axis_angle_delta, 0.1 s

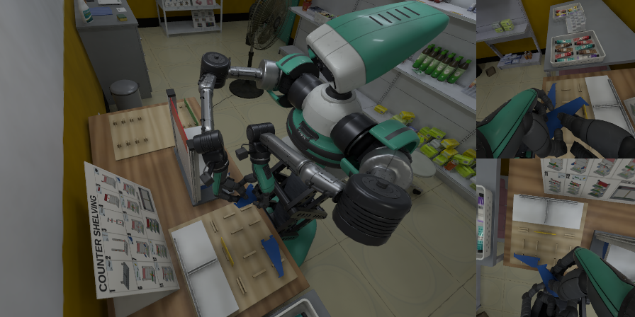R 390 87 993, -70 49 -53, 51 -19 -84, 0, tips 15 39 124, 23 51 126, 7 53 125, -9 40 61, -21 39 55. L 369 87 975, 40 -11 -91, 34 -90 26, 23, tips 16 -20 106, 17 -73 108, 6 -44 67, -10 -41 60, -21 -41 54. Base. Camera 610 374 1582, -36 -56 -75, -89 45 9

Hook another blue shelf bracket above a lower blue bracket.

right position: 0.0 0.0 0.0; thumb: 0.2 1.6 -0.6; index: -0.2 -0.9 -0.4; middle: -0.2 -0.9 -0.4; ring: 0.0 0.0 -0.3; little: 0.0 0.1 -0.2
left position: 0.0 0.0 0.0; gripper: 0.9; thumb: 0.0 -0.2 -0.1; index: 0.0 0.2 -0.1; middle: 0.0 0.0 0.0; ring: 0.0 0.0 0.0; little: 0.0 0.1 0.0
